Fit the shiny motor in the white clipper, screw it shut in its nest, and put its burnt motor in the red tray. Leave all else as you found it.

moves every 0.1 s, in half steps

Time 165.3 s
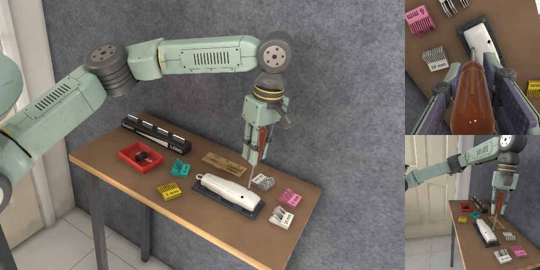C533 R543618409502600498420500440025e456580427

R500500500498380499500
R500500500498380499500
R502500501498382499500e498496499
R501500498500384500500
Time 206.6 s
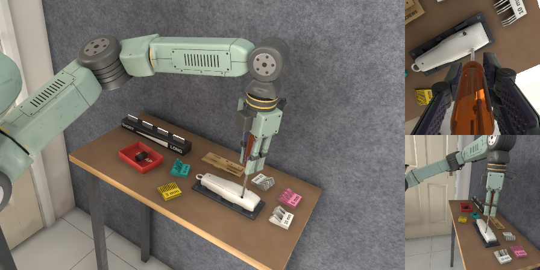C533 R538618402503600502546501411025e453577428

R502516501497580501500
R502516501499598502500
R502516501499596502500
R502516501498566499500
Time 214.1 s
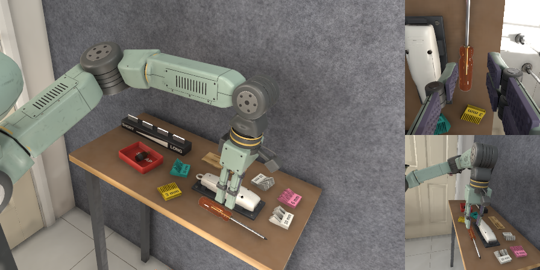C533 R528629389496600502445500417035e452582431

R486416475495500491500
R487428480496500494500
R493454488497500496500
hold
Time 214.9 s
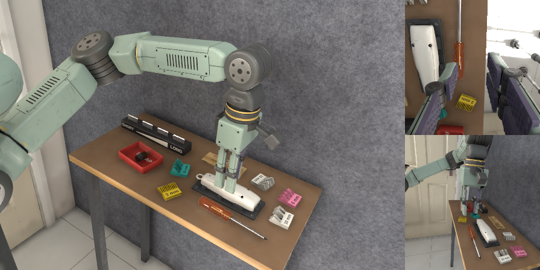C533 R525617385500600500445500417035e449575430

hold
hold
hold
hold
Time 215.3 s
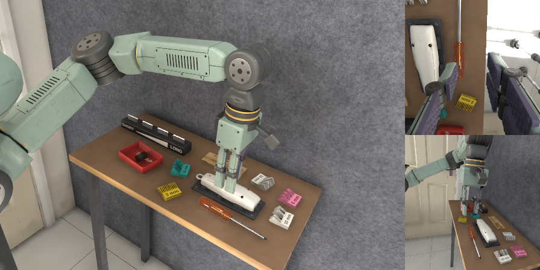C533 R525617385500600500445500417035e449575430

done
